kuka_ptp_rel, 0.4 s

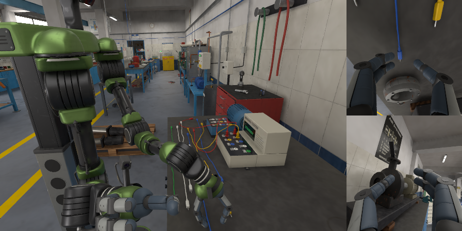R joints 69 -8 136 78 -49 0, 339 -612 1339, 43 -69 58, -90 -35 26, 40, tips 0 -29 145, 12 28 147, -12 28 146. L joints -58 41 63 -32 -65 -123, 503 -362 1004, 12 -22 -97, 98 -13 15, 40, tips 0 29 146, 12 -28 146, -12 -28 147. Torso joints 682. Base. Camera 364 -784 1531, 4 94 -35, 100 -5 -3

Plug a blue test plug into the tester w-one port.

R: PTP_REL {A1 0.03, A2 -0.04, A3 0.07, A4 0.02, A5 -0.02, A6 0.01}
R: GRIP(40.5)
L: PTP_REL {A1 0.13, A2 5.52, A3 -11.37, A4 1.28, A5 -0.07, A6 1.26}
L: GRIP(40.0)
